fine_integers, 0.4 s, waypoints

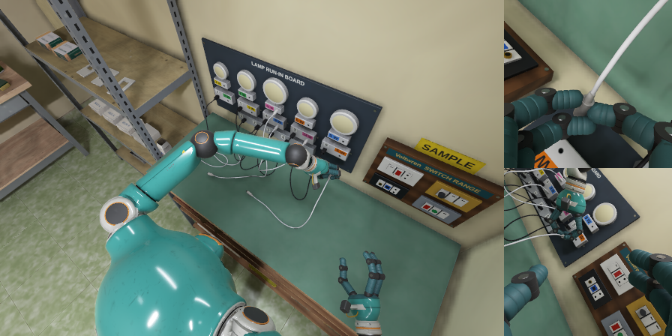R 381 -367 259, 80 60 7, 27 -46 85, 79, tips 0 -48 146, 12 47 147, -12 48 147. L 637 -164 186, 47 -41 -78, -33 73 -59, 0, tips 0 8 130, 12 -12 131, -12 0 128. Base. Camera 92 -286 1024, 40 39 -83, 61 -79 -7
38088,-36688,25922,13309,14561,20782,7893,0,-4840,14576,1152,4749,14675,-1152,4778,14652,63703,-16419,18610,-6684,25683,-7768,0,0,827,12993,1152,-1219,13144,-1152,40,12775,0,0,0

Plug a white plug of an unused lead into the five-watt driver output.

38037,-36667,25826,13261,14571,20788,7954,0,-4819,14568,1151,4759,14651,-1152,4740,14643,65422,-16357,18010,-6854,25910,-8132,0,0,26,12493,1152,81,12344,-1151,290,12625,-60,-2,-1
